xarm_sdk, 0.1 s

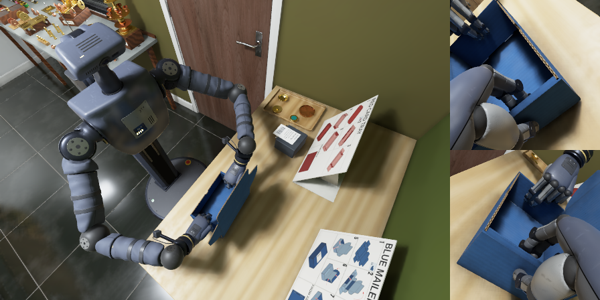R 511 -139 58, -2 27 -96, -8 96 27, 10, tips 16 38 121, 24 63 125, 6 63 124, -10 43 57, -22 41 52. L 489 88 43, 1 4 -100, 1 100 4, 3, tips 16 -36 124, 25 -55 123, 6 -53 123, -10 -43 56, -22 -42 51. Base. Camera 778 -205 969, -39 37 -84, 79 60 -9
right.set_servo_cartesian([511.3, -138.7, 58.4, 164.3, 0.1, -175.2])
right.set_gripper_position(86)
right.move_thumb(15.7, 38.2, 121.0)
right.move_index(24.0, 62.9, 125.0)
right.move_middle(5.6, 62.9, 124.1)
right.move_ring(-10.1, 42.7, 57.0)
right.move_little(-21.8, 41.0, 51.7)
left.set_servo_cartesian([489.2, 88.5, 42.8, 177.9, 0.4, 179.1])
left.set_gripper_position(29)
left.move_thumb(15.9, -35.7, 123.8)
left.move_index(24.9, -54.6, 123.2)
left.move_middle(5.5, -53.5, 122.6)
left.move_ring(-9.8, -43.2, 55.7)
left.move_little(-21.7, -41.8, 51.4)
base.move(0.0, 0.0, 0.0)

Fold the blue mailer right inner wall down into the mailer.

right.set_servo_cartesian([511.0, -138.4, 50.7, 159.6, 0.0, -175.2])
right.set_gripper_position(3)
right.move_thumb(18.8, 59.7, 111.8)
right.move_index(20.9, 45.6, 118.9)
right.move_middle(5.1, 49.3, 117.6)
right.move_ring(-10.2, 42.9, 56.8)
right.move_little(-21.8, 42.0, 50.7)
left.set_servo_cartesian([488.5, 87.8, 36.7, 177.9, -0.1, 178.7])
left.set_gripper_position(0)
left.move_thumb(13.8, -66.9, 108.7)
left.move_index(20.6, -39.9, 116.1)
left.move_middle(5.1, -46.4, 119.5)
left.move_ring(-10.0, -43.1, 55.9)
left.move_little(-21.2, -41.8, 51.3)
